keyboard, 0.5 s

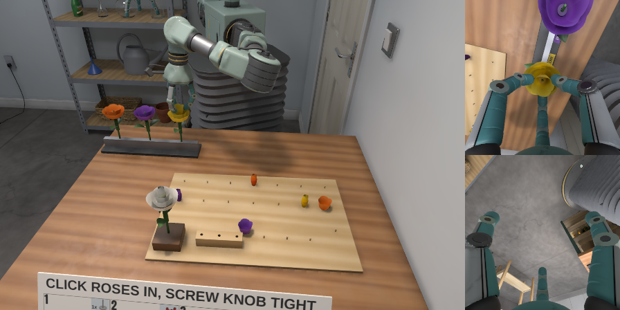R -443 328 1655, 0 100 0, 34 0 -94, 142, tips 0 -82 147, 71 41 147, -71 41 147. L -182 483 956, -10 99 -1, -64 -6 77, 32, tips 0 24 147, 21 -13 147, -21 -12 147. Base. Camera 672, 0 58 81, 100 0 0

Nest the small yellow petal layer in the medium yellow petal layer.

L> f1 w1 x15 thumb 0 2 1 index 1 -1 0 middle -2 -1 1
